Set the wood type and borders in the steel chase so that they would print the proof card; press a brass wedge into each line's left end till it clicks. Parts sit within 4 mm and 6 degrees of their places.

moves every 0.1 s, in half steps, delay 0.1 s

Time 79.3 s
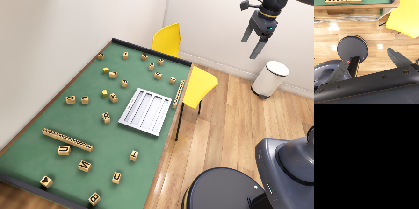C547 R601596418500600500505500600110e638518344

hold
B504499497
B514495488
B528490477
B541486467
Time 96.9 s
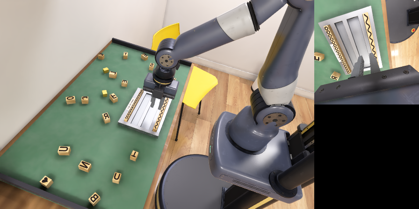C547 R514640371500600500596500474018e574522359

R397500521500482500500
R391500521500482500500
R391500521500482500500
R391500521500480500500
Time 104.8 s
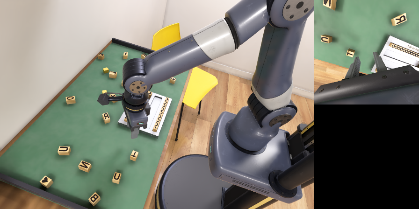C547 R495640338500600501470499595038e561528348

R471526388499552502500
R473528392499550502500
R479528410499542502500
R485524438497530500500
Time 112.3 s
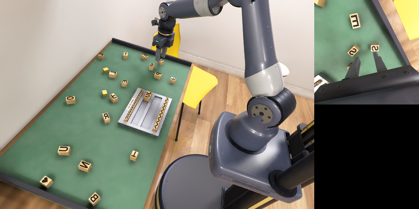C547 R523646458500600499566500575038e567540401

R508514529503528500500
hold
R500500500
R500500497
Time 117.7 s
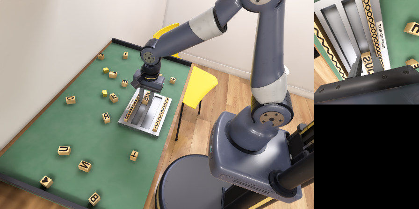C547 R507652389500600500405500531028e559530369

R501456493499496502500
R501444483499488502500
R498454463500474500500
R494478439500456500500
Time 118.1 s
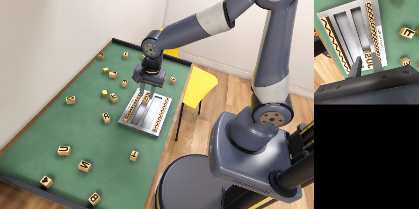C547 R507643386500600500403500524028e564527367

R492496417500440500510
R490498403500428500500
R489498395500422500500
R490500393500420500500
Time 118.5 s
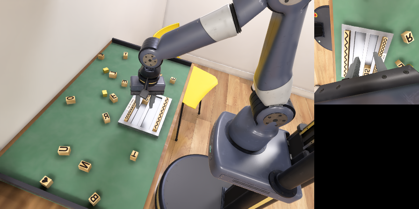C547 R504641367500600500403500478038e566525359

R490504393500420500500
R490510393497422500500
R489518395497424500500
R489524397498426499500
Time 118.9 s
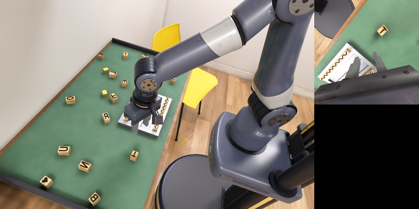C547 R502643344500600501432500426038e564526350

R491526414500438500500
R495526442499456502500
R498516470497476500500
R500506490
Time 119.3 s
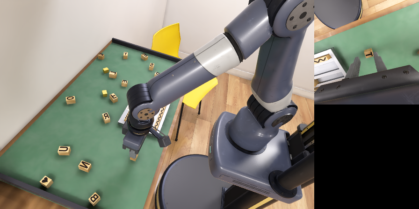C547 R500648327500600501467501406038e559529342

hold
hold
hold
hold
R500514500
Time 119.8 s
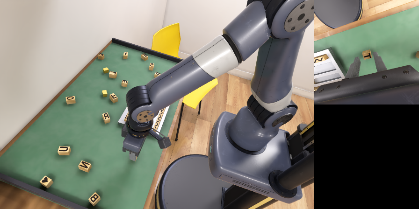C547 R500649327500600500469500405038e558530341

R498530499500502500500
R500528500
R502518501499500502476
hold
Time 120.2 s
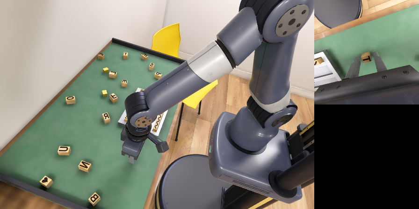C547 R500654326500600500468500405038e555532340

R502502501500500500500
hold
hold
hold
R502496501
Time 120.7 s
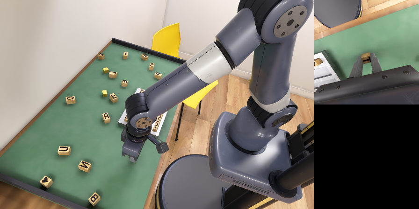C547 R500655326500600500468500405023e554533340

R502482501
R503464502500502500500
R503448512500510500500
R504442531500522500500
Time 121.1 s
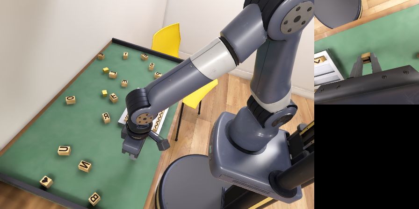C547 R500649327500600500467500406023e556531341

R507450559500544500500
R510464581500566500500
R511480603500582500500
R511492618501592498500
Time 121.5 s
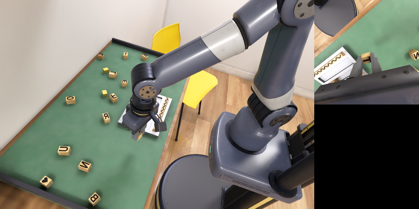C547 R501640340500600499433499425023e564526347

R513500622501596498500
R513506622503596500500
R513516622503594500500
R511524615502588501500
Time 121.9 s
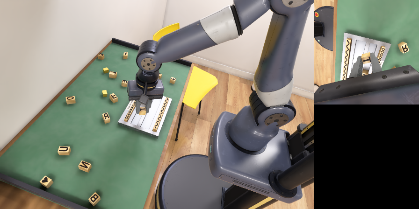C547 R504640367500600500401500487023e566525357

R507524585502566501500
R506522551501540498500
R501512524501518498500
R501504508502506501500
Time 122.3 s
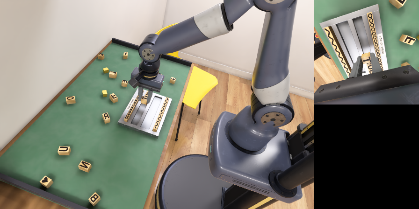C547 R505645383500600500405500530023e563527365

hold
hold
R503512500
R504522501
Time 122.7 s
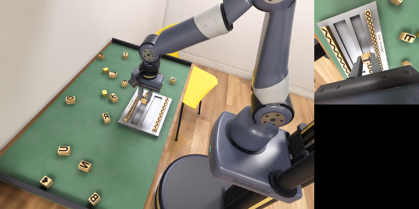C547 R505646383500600500405499531023e563527365

R503526502
R502522501
R502516504
R503512505
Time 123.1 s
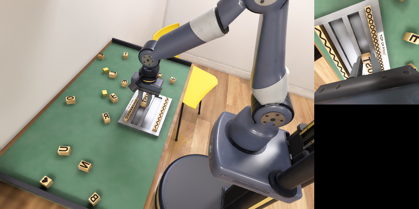C547 R505651383500600500405499531023e560529366

hold
hold
hold
R502500501500500500510
R502500501500500500505
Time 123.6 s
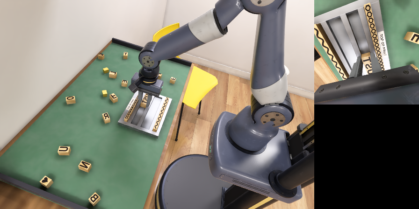C547 R505652384499600500405499531023e559530367

hold
hold
R503490500
R503472500
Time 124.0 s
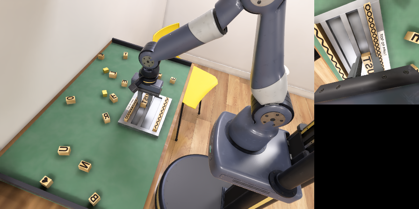C547 R505652384500600500405500531028e559530367

R498454496
R488442486
R475450467498502499500
R460468448497502500500
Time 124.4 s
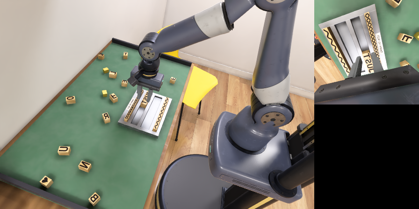C547 R504642382499600500405499531028e563527365

R443486430497504500510
R433496417496504502500
R430500412496504502500
R427500409496506502500
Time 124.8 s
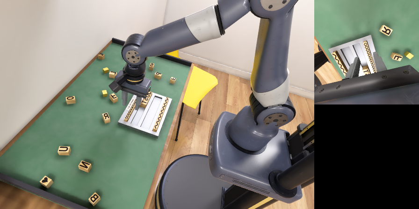C547 R491640366499600498406500534038e559529359

R427500409496506502500
R427500409496504502500
R428498410496504502500
R428498407496506502500
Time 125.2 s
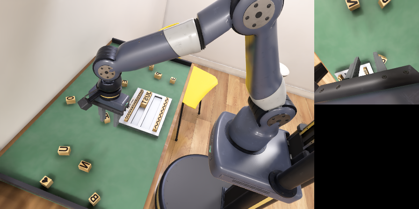C547 R476640348498600496407500537038e549535352

R428500407496506502500
R427500409496504502500
R428506410498504503500
R428516410496504505500
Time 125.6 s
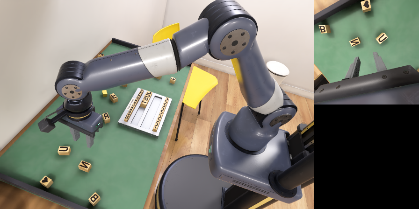C547 R458640325497600494409500541038e538546343

R428524410495504503500
R428528413496506502500
R442528429496504502500
R462524452
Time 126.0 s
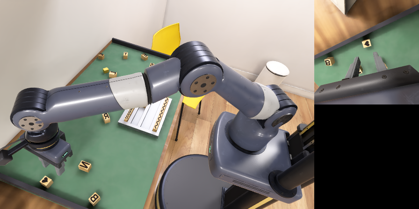C547 R442646306496600492410500544038e526566333

R481514475498502503500
R493504492
R500498500
hold
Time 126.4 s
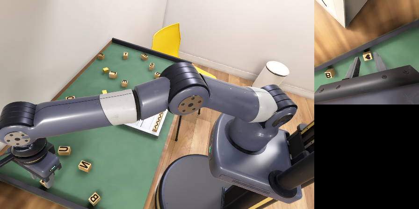C547 R438648301495599491411500545038e522577329

hold
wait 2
R500496503
hold
hold
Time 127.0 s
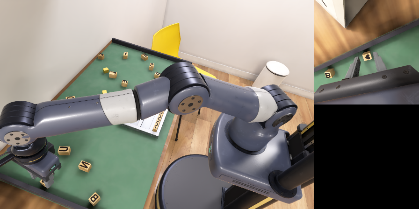C547 R438648301495599491411500545038e522577329

hold
R503514502504500498500
R505526504505500497500
R503528502505500497500
R502516501503502500476
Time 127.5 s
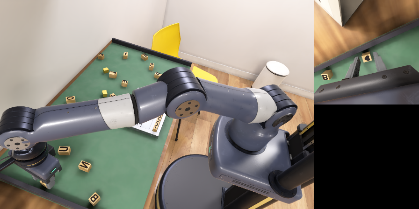C547 R438652302497600493411500545038e521580329

R502508501
hold
hold
hold
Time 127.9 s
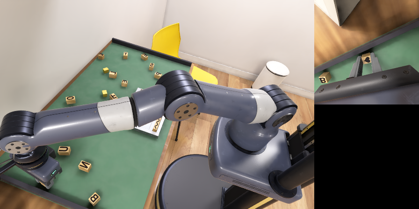C547 R438654302497600494411500546024e521582328

hold
R503494500
R503480500
R503462502
R511446511500498500500
R523438526
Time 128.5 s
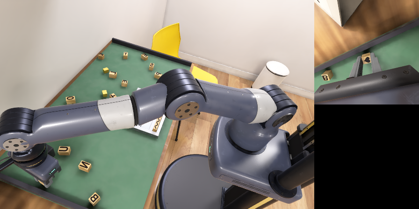C547 R438650302497600494411500546023e521580328

R540442547500498500500
R558452566500496500500
R574470584498494499500
R582488593498494499500
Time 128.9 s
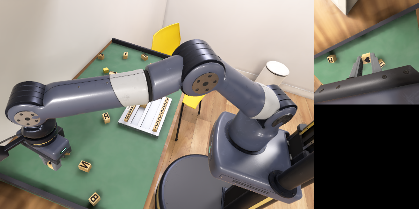C547 R446639311496600494410499544023e528561334

R584498597501496498500
R586498598501494498500
R586498598501494498500
R586498598500494500500
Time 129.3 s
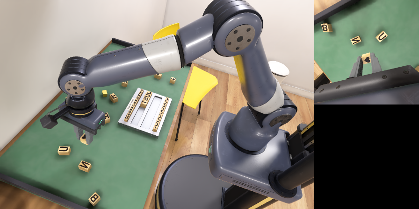C547 R463637331497600493408500540023e541542345

R584498597500494500500
R584500600501494498500
R584508600501494498500
R584516597
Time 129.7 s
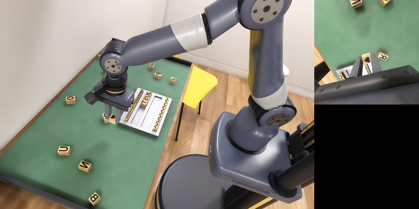C547 R482638352497600493406500535023e553532354

R583522596501496498500
R576526588501494498500
R556526565
R535520540502498501500
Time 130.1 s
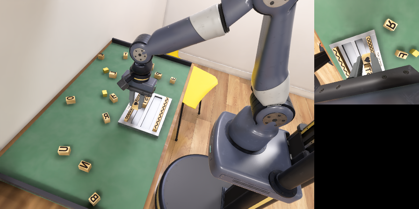C547 R499642373498600493405500532023e562528363

R515510520
hold
hold
R501500498
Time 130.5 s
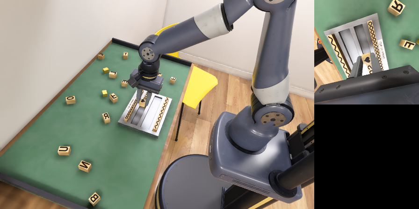C547 R503645378497600494405499531023e563527365

R501502498
R501510498
R502520501
R502524501
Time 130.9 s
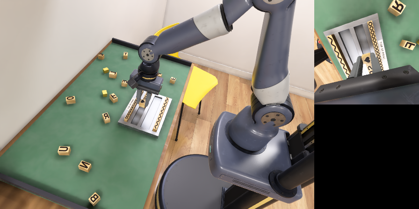C547 R503646378498600494405500531023e562528365

R502522501
R502516504
R502510507
R502506504
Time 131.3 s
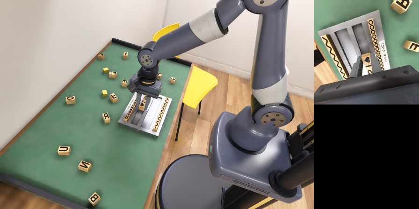C547 R503651378497600494405500531023e559530366

hold
hold
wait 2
R502498501500500500510
R502498501500500500505
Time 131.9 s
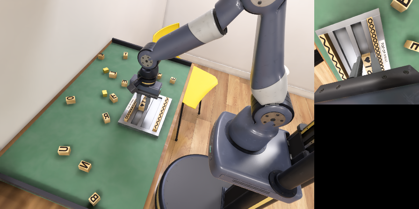C547 R503652379497600494405499531023e558530367

hold
hold
R503496500
R503482500
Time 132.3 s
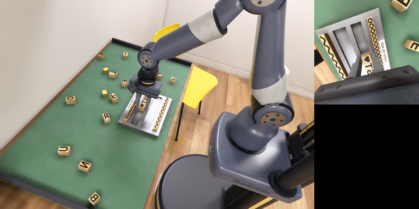C547 R503652379497600494405500531028e559530367

R501464498500498500500
R496448489500494500500
R493444474500490500500
R484460449502480501500
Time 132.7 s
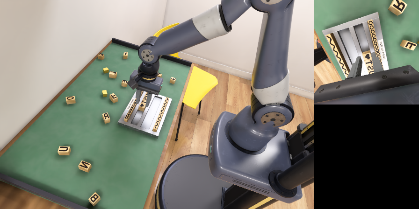C547 R503645378498600494404500529028e563527365

R477482429502468501506
R468496408502460501500
R464500398502456501500
R463500392503454502500
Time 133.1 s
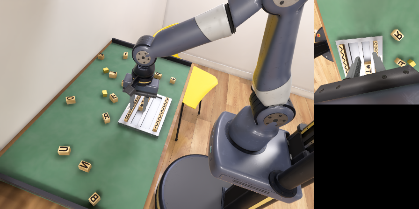C547 R498640363498600495400499508034e563526358

R463500392503454502500
R465498393502454501500
R463498392502454501500
R463500392502454501500
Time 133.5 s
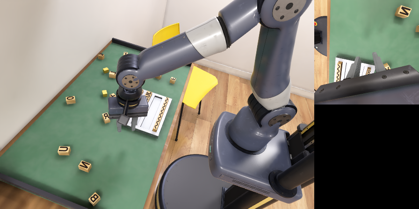C547 R490640340499600497404498473034e557530348

R465502393502454501500
R463510395502454501500
R462520393502454501500
R464528398501454498500
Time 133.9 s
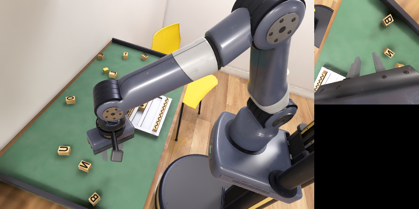C547 R481641316499600499419499442034e550536336

R467528403500458500500
R477526429500470500500
R488520457500482500500
R494510482499492502500
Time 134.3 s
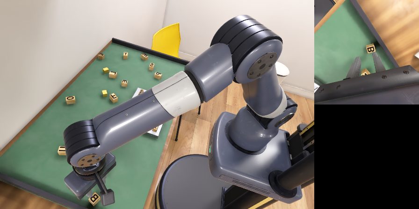C547 R474647295500600500440501420034e542547325

hold
hold
R503498502500500500500
R503500502
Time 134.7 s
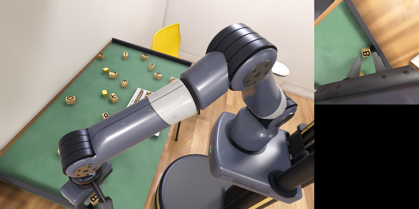C547 R473649293500600500443500418034e541549324

R502514501500506500500
R502528501500512500500
R502528501500510500500
R503516502499504502480
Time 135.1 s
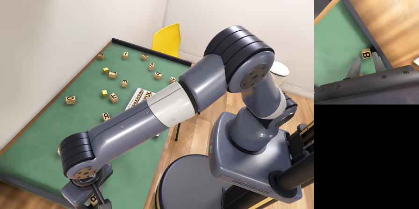C547 R473652293500600500439501420034e540551323

R503508502
hold
hold
R502496501
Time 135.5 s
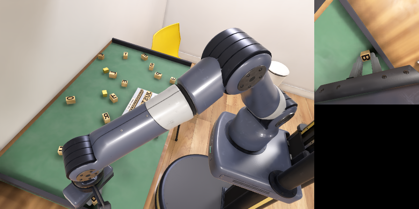C547 R473654293500600500438500422024e539551323

R502482501
R502464501500502500500
R504446508500510500500
R508438516500522500500
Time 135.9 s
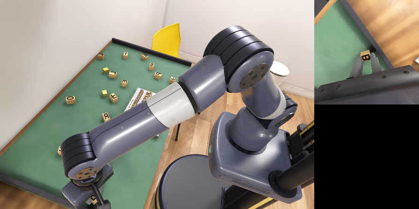C547 R473651293500600500438500422023e540550323

R514442531500542500500
R518454545500562500500
R522474556500578500500
R526492561501588498500
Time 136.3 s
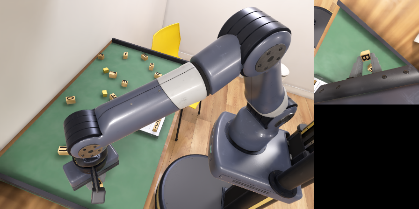C547 R475639299499600500417499444023e546542328

R527498562501592498500
R527498562500594500500
R527498562500594500500
R527498562500594500500
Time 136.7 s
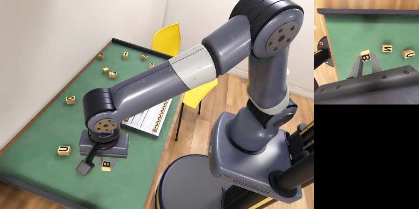C547 R481638312500600500400500510023e550536335

R527498559500594500500
R527498559500594500500
R525498558501594498500
R525498558501594498500
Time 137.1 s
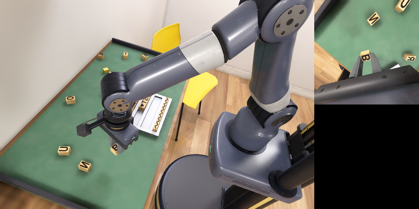C547 R486638325500600500431500572023e555532341

R525500558500594500500
R523498559500594500500
R521498557500594500500
R521498557500594500500
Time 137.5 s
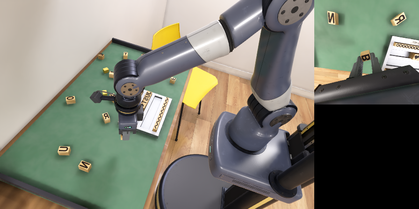C547 R491638338500600500495500600023e558529347

R523498559501594498500
R521498557501594498500
R518498558502594501500
R518500558502594501500
